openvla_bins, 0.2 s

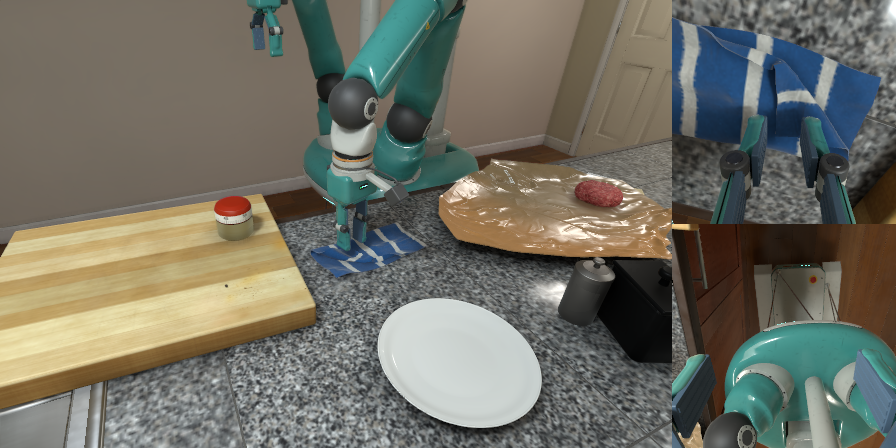R -147 -368 840, -1 85 53, -47 -47 75, 96. L 28 23 691, 1 84 54, -75 36 -55, 25. Camera 420, 1 -85 -53

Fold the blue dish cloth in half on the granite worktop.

128 128 128 128 128 128 255 128 135 132 128 128 128 66
